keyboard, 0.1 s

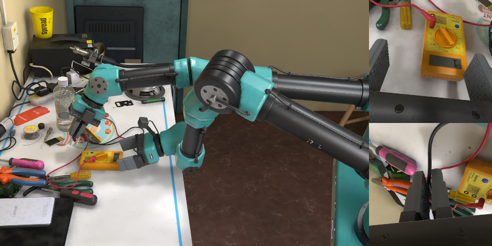R -292 799 1272, -48 85 -23, 84 52 17, 7. L -138 832 1207, -95 32 -4, -4 0 100, 94. Camera 1636, 3 51 86, 100 -5 0

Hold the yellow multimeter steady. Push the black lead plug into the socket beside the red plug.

R> d6 f1 s5 k2 q7 j2 x7 L> a3 f3 w7
